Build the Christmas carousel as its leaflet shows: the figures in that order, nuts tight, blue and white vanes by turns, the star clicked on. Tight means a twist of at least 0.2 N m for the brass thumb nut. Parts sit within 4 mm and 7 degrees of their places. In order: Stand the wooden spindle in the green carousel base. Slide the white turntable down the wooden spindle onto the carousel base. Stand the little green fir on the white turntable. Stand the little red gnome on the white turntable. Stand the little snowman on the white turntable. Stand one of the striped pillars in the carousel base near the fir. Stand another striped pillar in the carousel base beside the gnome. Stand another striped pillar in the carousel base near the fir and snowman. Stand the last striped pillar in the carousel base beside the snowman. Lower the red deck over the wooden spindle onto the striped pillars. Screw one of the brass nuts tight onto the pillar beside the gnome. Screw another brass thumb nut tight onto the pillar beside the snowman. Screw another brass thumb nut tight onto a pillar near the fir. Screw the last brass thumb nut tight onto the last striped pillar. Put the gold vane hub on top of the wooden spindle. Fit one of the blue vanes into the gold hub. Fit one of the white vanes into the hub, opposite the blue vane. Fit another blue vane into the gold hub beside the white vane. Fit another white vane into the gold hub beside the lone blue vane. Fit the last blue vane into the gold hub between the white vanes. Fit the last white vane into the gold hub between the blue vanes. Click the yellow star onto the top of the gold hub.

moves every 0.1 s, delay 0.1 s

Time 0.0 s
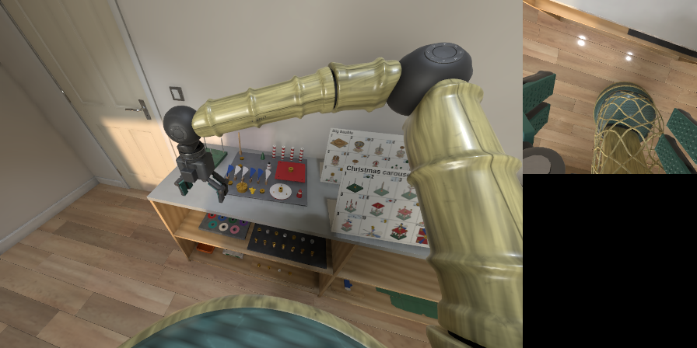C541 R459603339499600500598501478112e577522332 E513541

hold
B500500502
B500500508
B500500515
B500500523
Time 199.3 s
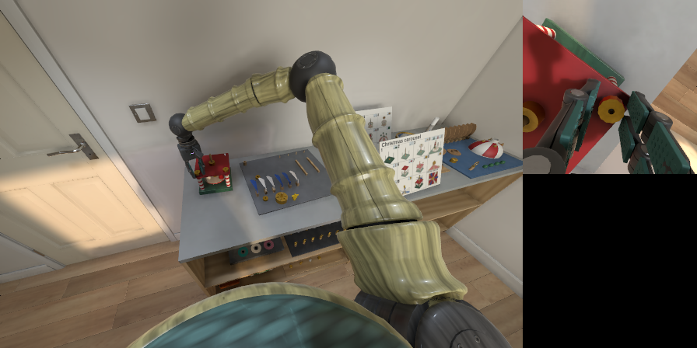C542 R427635397499600501421500438034e536532369 E479542

R500500499500448500500
R500500500499448500500
R500500500500448499500
R500500499500448499500
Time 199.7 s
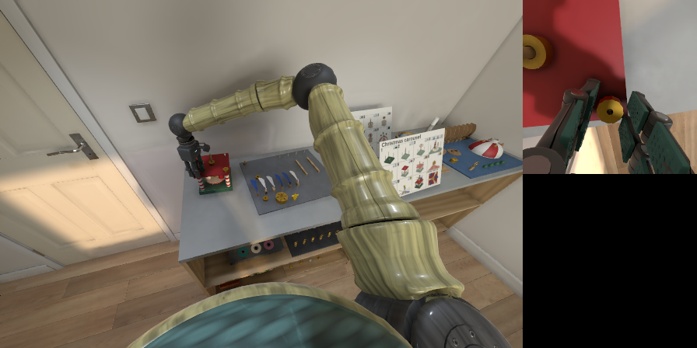C542 R427635397499600501489501401034e539539372 E479542

R500500499500448499500
R500500500500448500500
R500500500500448500500
R499500500500448499500
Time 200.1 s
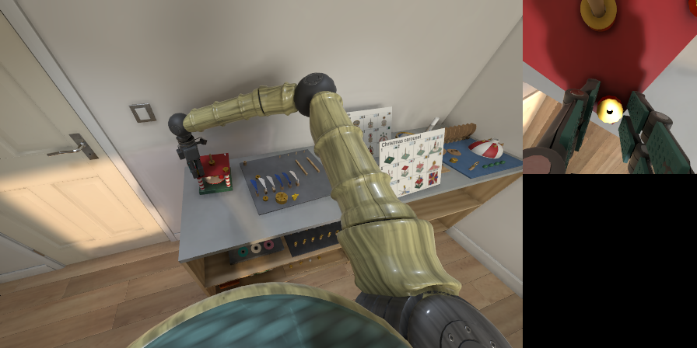C542 R428635397499600501563501422034e541545374 E479542

R499500499500448499500
R500500499500448499500e505516504
R500500500500448500500
R500501500500448499500
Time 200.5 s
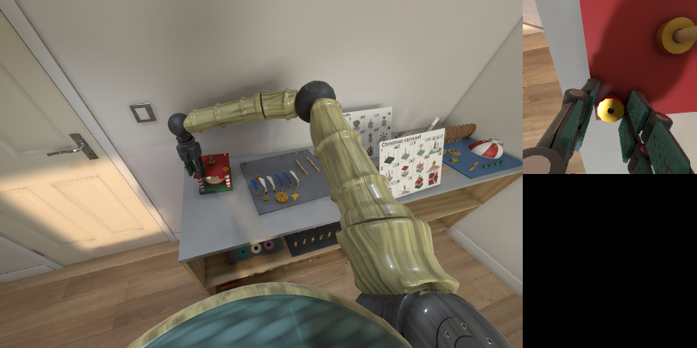C542 R428634397499600501600501491034e543550375 E479542

R499500500500448499500
R499499499500449499500
R500500499500450500500e505515503
R500500500500456500500e505517503
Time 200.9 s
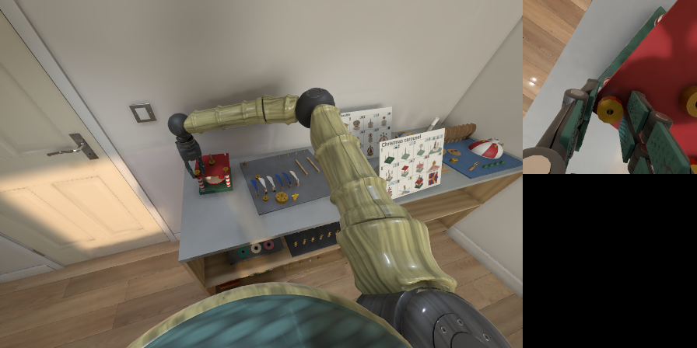C542 R428635397500600501577500564034e544554376 E479542

R500501500500465499500
R500499500500478500500
R499499499500491500500
hold
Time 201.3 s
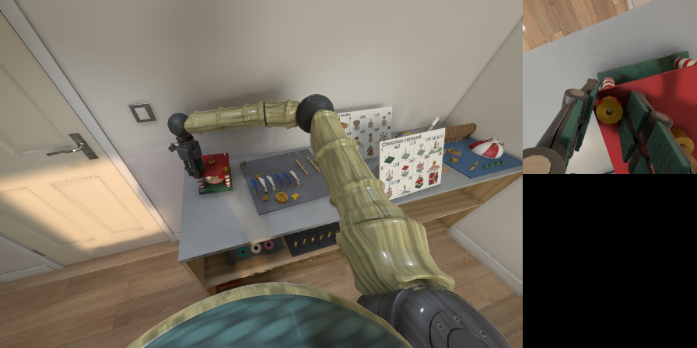C542 R428634397499600501534499594034e545559377 E479542

R500500500500501500466
hold
hold
hold
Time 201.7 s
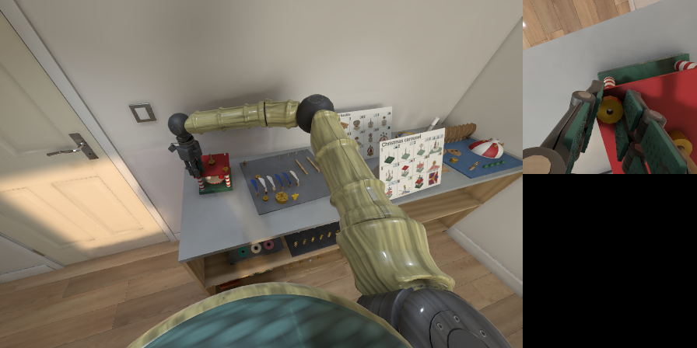C542 R427634397499600501533499595024e545559377 E479542

hold
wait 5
R499499499500515500500
R499499499500531500500
R499499499500542500500e492473495
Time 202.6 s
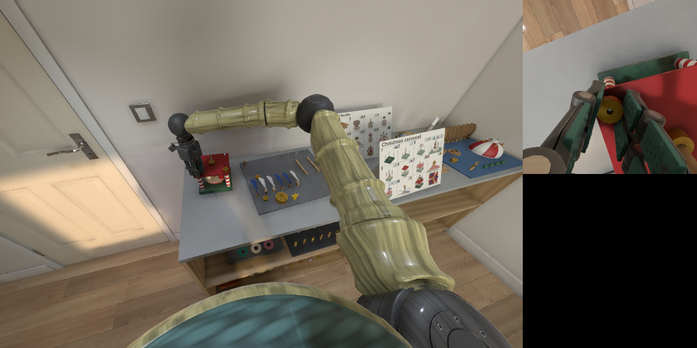C542 R427634397499600501541499591023e545559377 E479542

R500499500500549501500e492465493
R500499500501552500500
R500499500500552500500
R500499500500552500500
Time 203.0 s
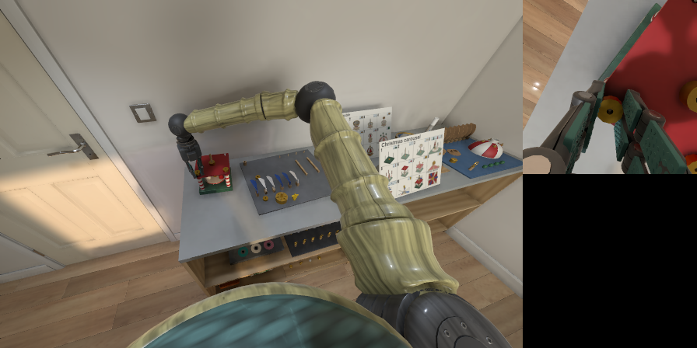C542 R428635397499600501590500543023e542549375 E479542

R500499500501552501500
R500499500501552501500
R500499500500552501500
R500498500500552501500
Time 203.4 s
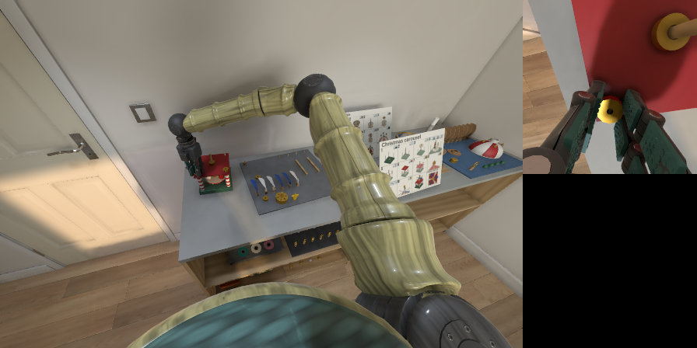C542 R427635397500600501590501456023e540543373 E479542

R500498500500552501500
R500498500501552501500
R500498500501552501500
R500498500501553501500
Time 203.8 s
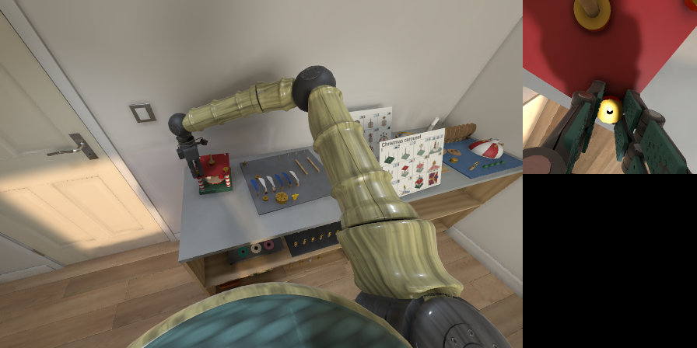C542 R427635397499600500541501409023e539539372 E479542

R500498500501553500500
R500498500501552500500e491481492
R500498500501552501500
R500498500501552501500
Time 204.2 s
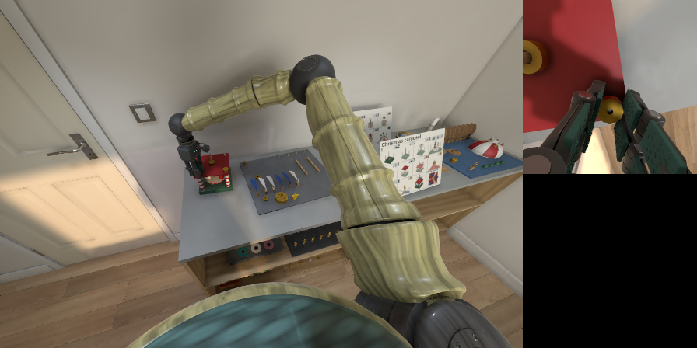C542 R427635397499600500464500407023e536532369 E479542

R500498500501553500500
R500498500500555500500e486479488
R500498500500555501500
R500498500501554500500
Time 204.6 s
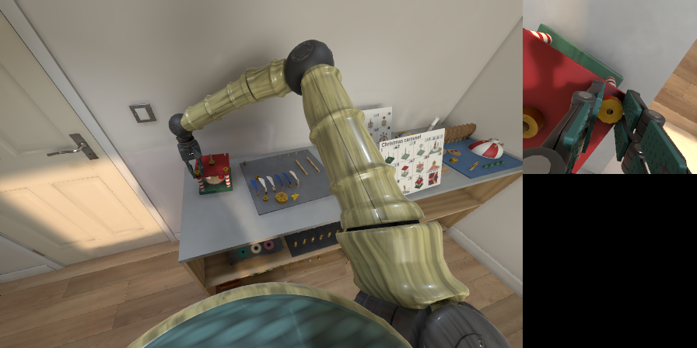C542 R427635397499600501407499462023e531525365 E479542

R500498500501554500500
R500498500500555501500e482478483
R500498500501555501500
R500498500501555500500
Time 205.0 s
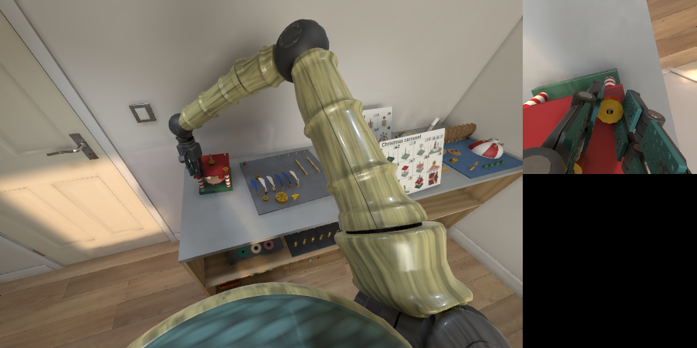C542 R427635397499600500410498543023e524516359 E479542

R500498500501555500500
R500498501501552500500
R500497501501545500500
R500497501501534500511
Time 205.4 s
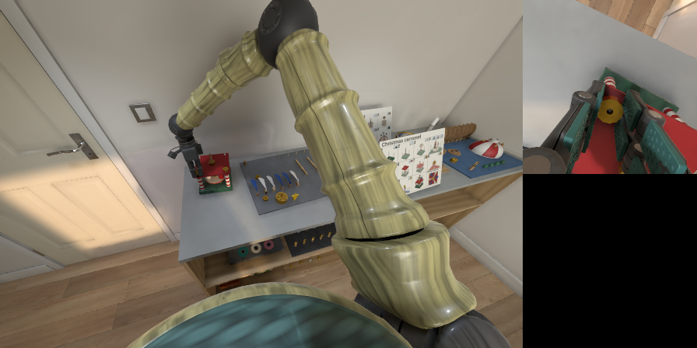C542 R427635397499600501470499596023e515508351 E479542

R500497501501518500500
hold
hold
R500501499500495500500
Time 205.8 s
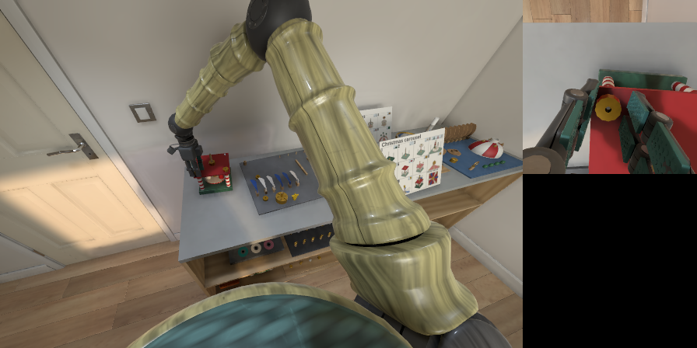C542 R427634397499600502502498600034e511505348 E479542

R500501499500482500500
R500500499500467499500e513508511
R500500500500455499500
R500500500500448499500
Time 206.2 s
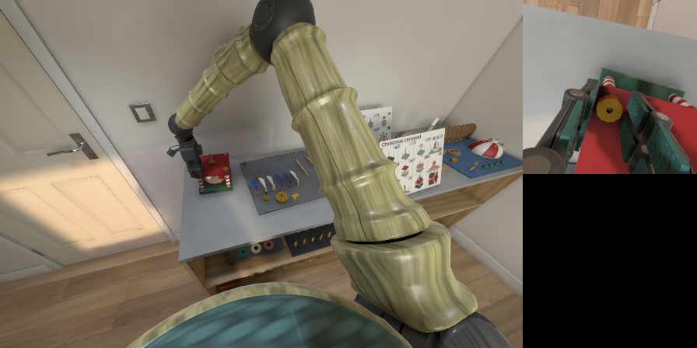C542 R427634397499600502467498594034e516509352 E479542

R500501500500446500500
R500501500500446500500e520518517
R500500499500445499500
R499500499500445499500
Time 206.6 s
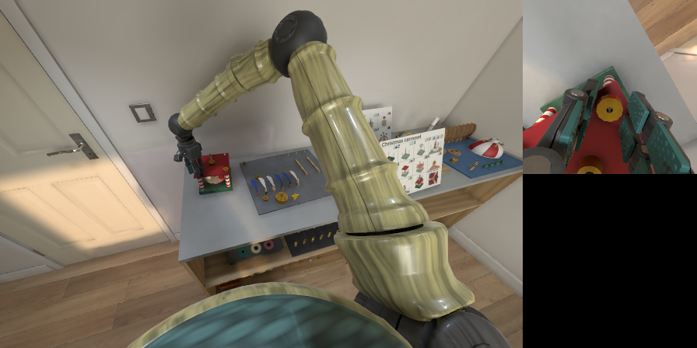C542 R427635397499600502413498549034e523515358 E479542

R500500500500446500500
R501501500499446500500
R500500500500445499500
R499500500500445499500e510517509
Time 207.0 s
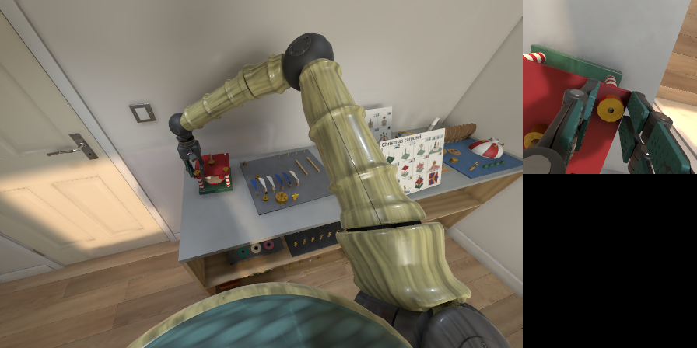C542 R427635397498600501405499469034e531524365 E479542

R499500499500447499500
R500500499500448500500
R500500500500448500500
R500501500500448499500
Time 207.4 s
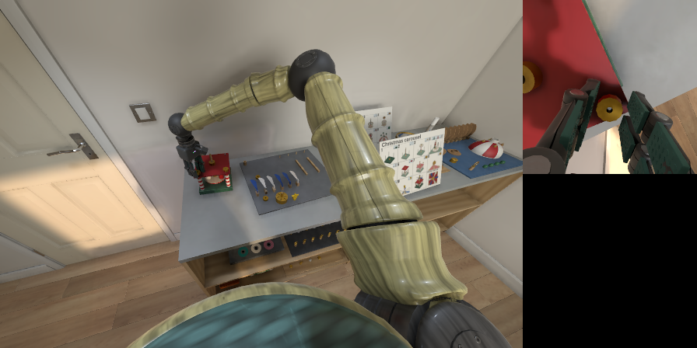C542 R427634397499600501458500409034e536532369 E479542

R500501499500448499500
R499500499500448500500
R500500500500448499500
R500500500500449499500
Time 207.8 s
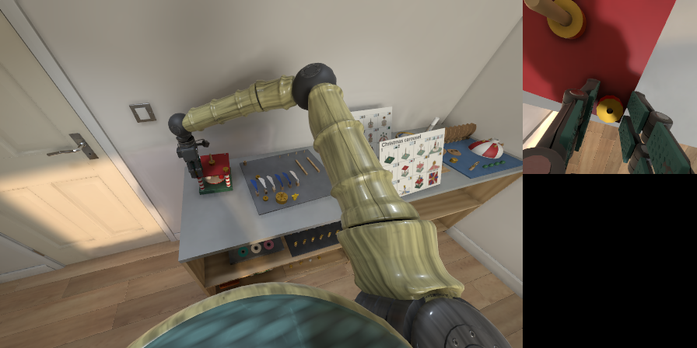C542 R427634397499600501536501407034e539539372 E479542

R500500500500448499500
R500500499500448499500
R500500499500448499500
R499500500500448500500
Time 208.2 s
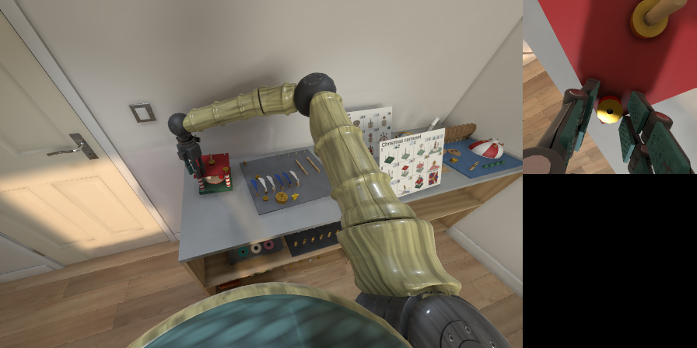C542 R428634397500600501592501460034e541544374 E479542

R499500500500448499500
R500500499500448499500e504515504
R500500500500448499500
R500501500499448499500
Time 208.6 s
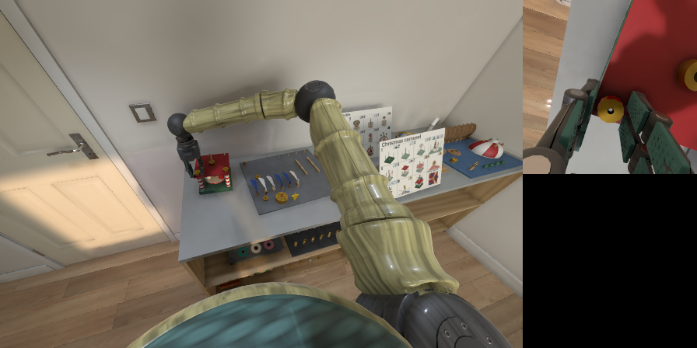C542 R427634397499600502593500537034e543550375 E479542

R499500500500451500500e504519504
R499500499500457500500
R500500499500469500500
R500499499500486500500
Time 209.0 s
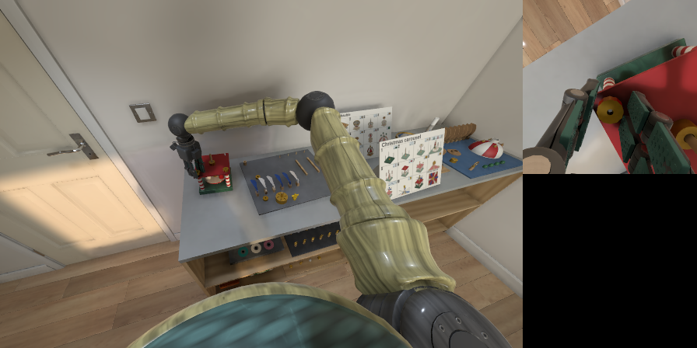C542 R427635397499600501544499590034e545557377 E479542

R500500499
hold
R500500500500500500466
R500500500
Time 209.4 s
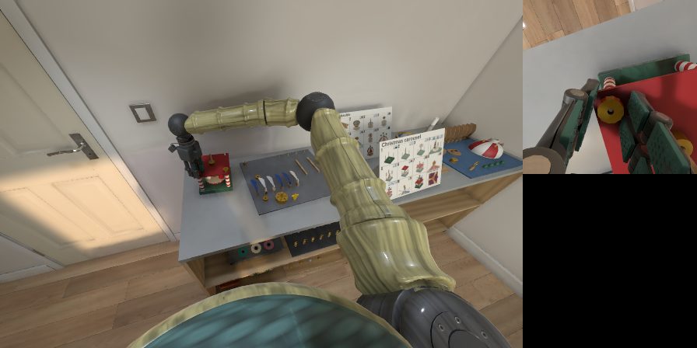C542 R427635397499600501533499595034e545557377 E479542

hold
hold
hold
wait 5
R500501499500513500500
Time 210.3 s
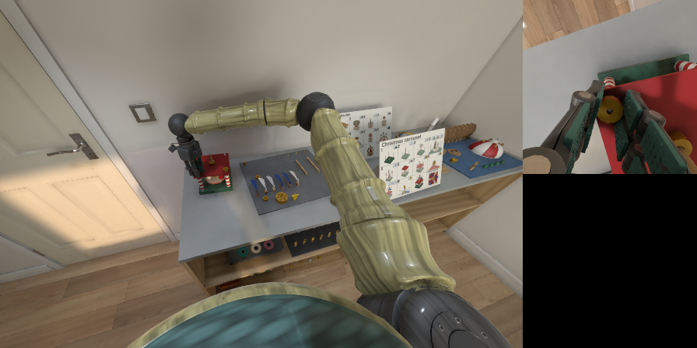C542 R427635397499600501532499595024e545557377 E479542

R500501499500528500500
R500501499500540500500
R500501499500548500500
R500501499500552500500
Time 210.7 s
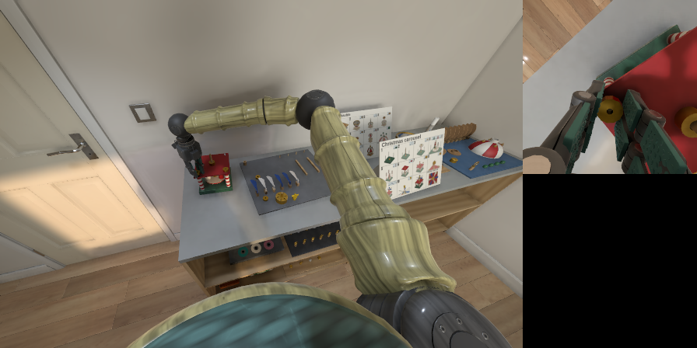C542 R427635397499600501572500570024e544556376 E479542

R500501499500552501500
R500501499500552501500e499495499
R500501499500552501500
R500501499500552501500
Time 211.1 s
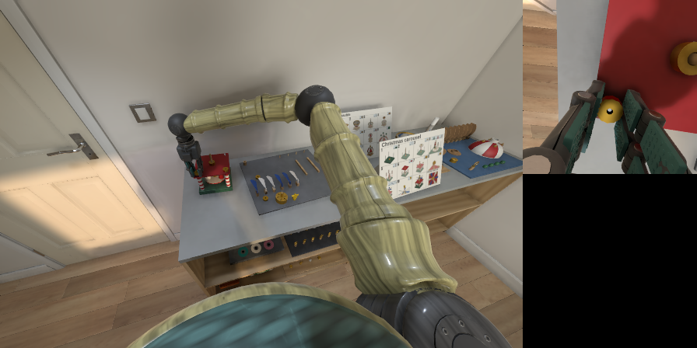C542 R427635397500600501600500498024e543552376 E479542

R500501499500552501500
R500501499501552501500
R500501499501552501500
R500501499501552501500
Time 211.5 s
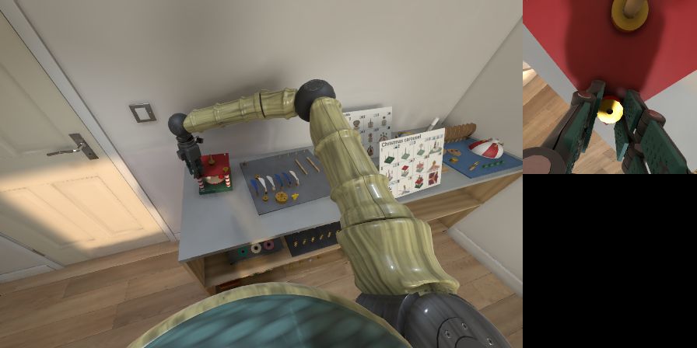C542 R427635397499600501569501428024e542548375 E479542

R499501499500553501500
R499501499500552500500
R499501500500552500500
R500501500500552501500
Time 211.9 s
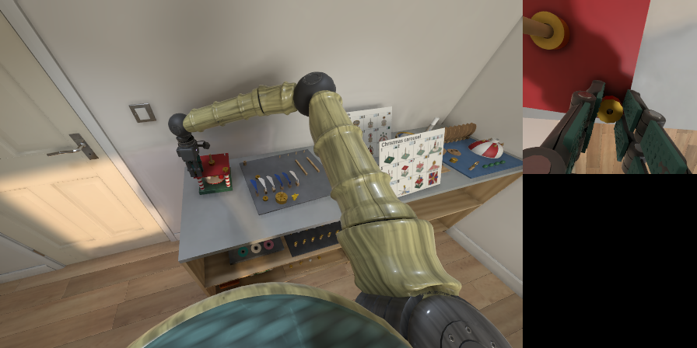C542 R427635397499600500497500400024e540543373 E479542

R500501500501552501500
R500501500500552500500
R499500500500553500500
R499500500500552501500
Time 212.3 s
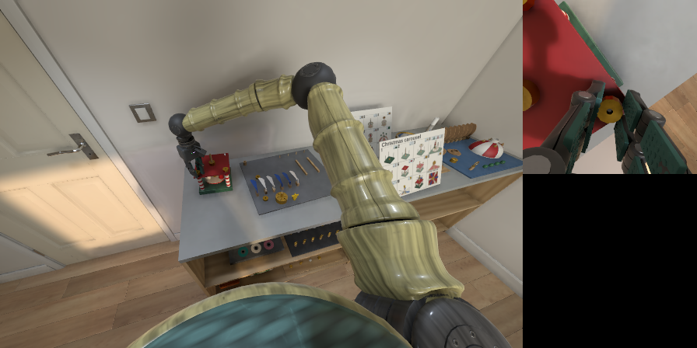C542 R427635397499600500426500432024e538537371 E479542

R500500500501552501500
R500500500501552501500
R500500500500552501500
R500500500500552501500
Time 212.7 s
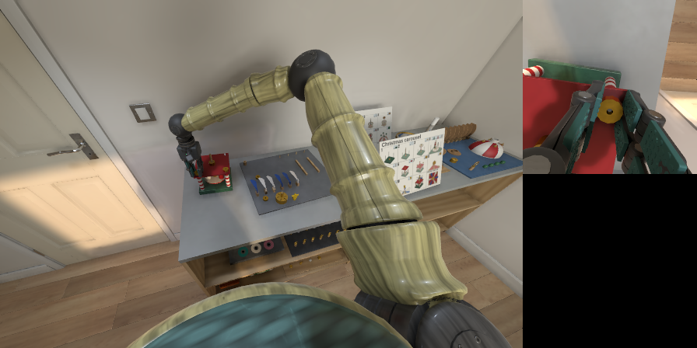C542 R427635397499600501400499505024e535531368 E479542

R500500500501552501500
R500500500501552500500
R500500500501552500500
R500500500501552500500
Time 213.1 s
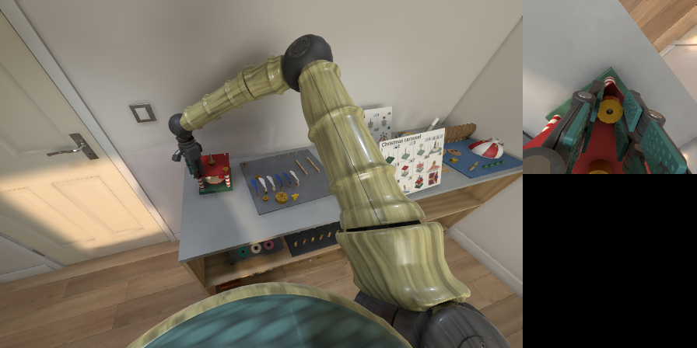C542 R427635397499600501434499575024e530523364 E479542

R500500500501550500500
R501500500501543500500
R501500500501533500510
R501500500501519500500
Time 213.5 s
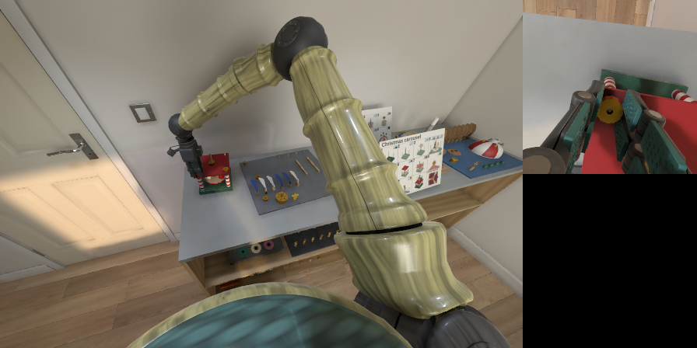C542 R427635397499600501497499600024e524516359 E479542

hold
hold
R499499500500497500500
R499500500500486500500
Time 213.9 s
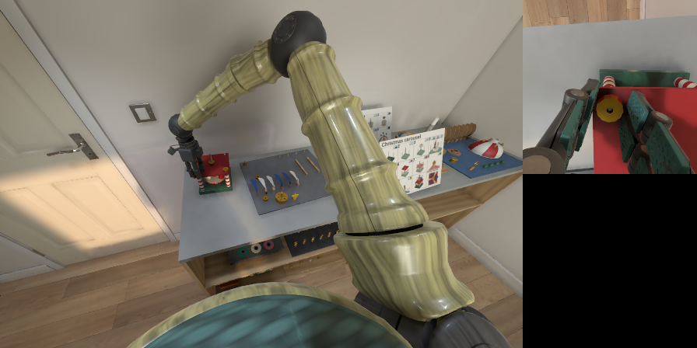C542 R427635397499600502507498600034e522514357 E479542

R500500500500473500500
R500500500500460499500
R500500500500450499500
R500501500500446500500
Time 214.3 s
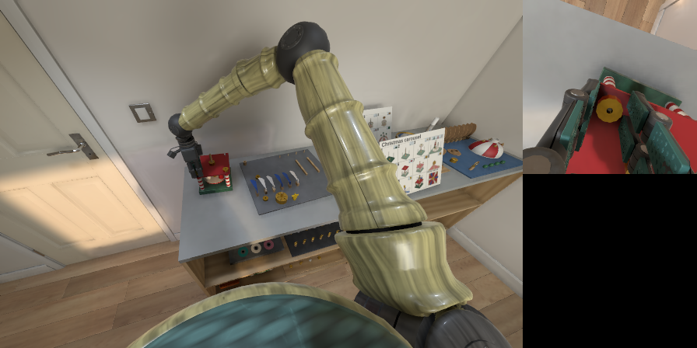C542 R427635397499600502461498592034e526518361 E479542

R500500500500446500500
R500500499500447499500
R500500499500447499500
R499500499500447500500
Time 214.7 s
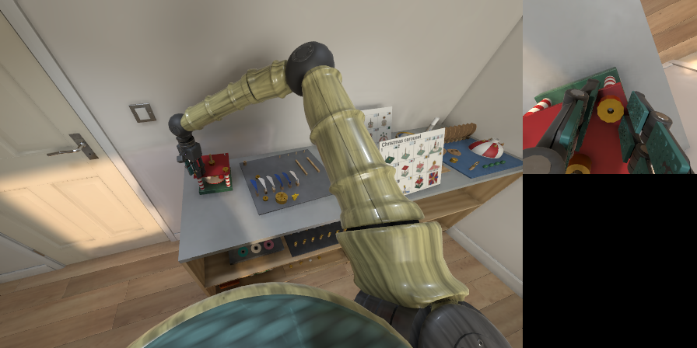C542 R427635397499600501406499534034e533527366 E479542

R500501500500448500500
R500500500500448499500
R500500500500448499500
R499500500500448500500
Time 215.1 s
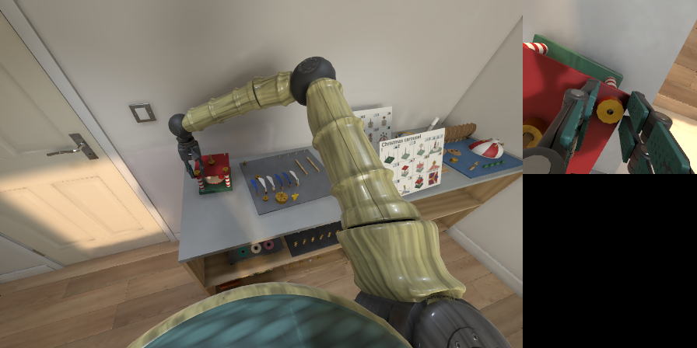C542 R427635397499600501410499456034e537534370 E479542

R500501499500448500500
R500500499500448499500
R500500499500448499500
R499500500500448499500
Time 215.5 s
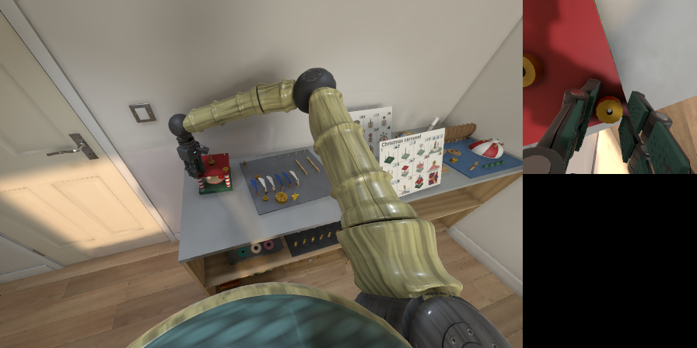C542 R427635397499600501478501402034e540542373 E479542

R500501500500448499500
R500500500500452500500
R499500499500460500500
R500500499500472499500
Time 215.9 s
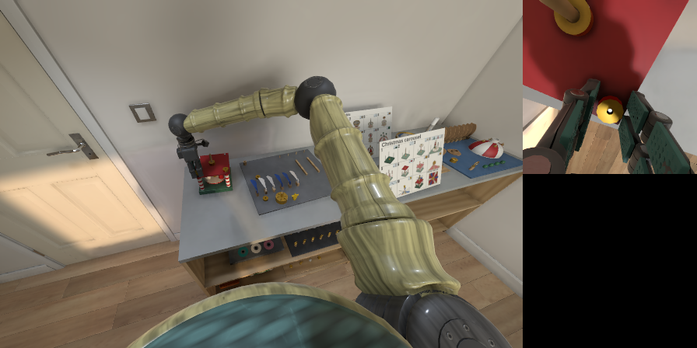C542 R427635397499600501541501409034e542546374 E479542

R500500500500487499500
hold
hold
R500500499500501500466
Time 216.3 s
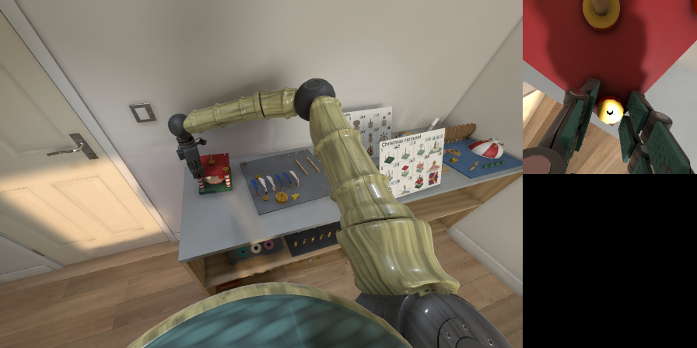C542 R427635397500600501557501418034e542548374 E479542

hold
hold
hold
hold
hold
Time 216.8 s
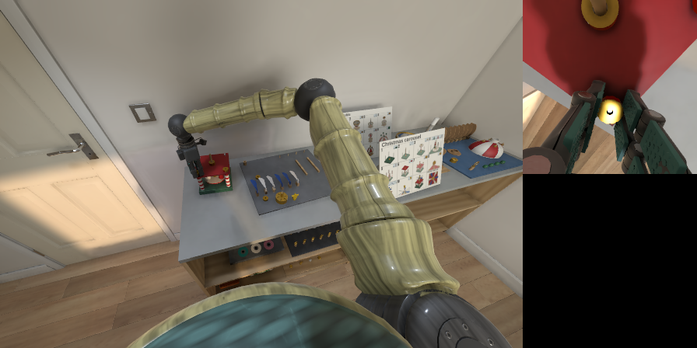C542 R427635397500600501556501417023e542547374 E479542

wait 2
R500499500500515501500
R500499500500531501500e497489497
R500499500500542501500e491474492
R500499500500549500500
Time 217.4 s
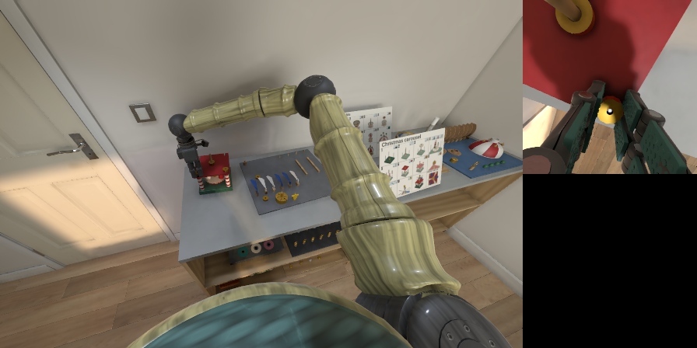C542 R427635397499600501528501404023e541545374 E479542

R500499500500552500500
R500499500500552500500
R500499500500552501500
R500499500500552501500
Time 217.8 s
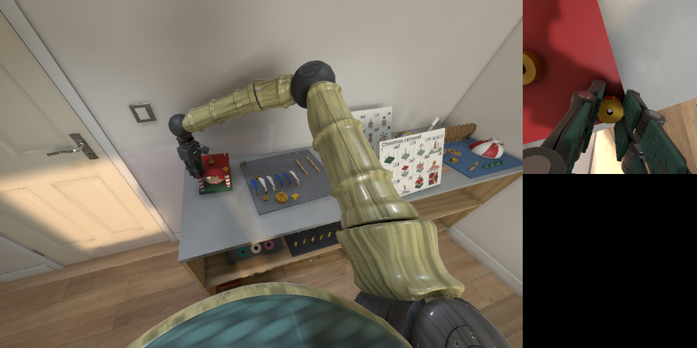C542 R427635397499600501452500412023e538537371 E479542

R500498500500552500500e490480491
R500498500500552500500
R500498500501553500500
R500498500501554501500
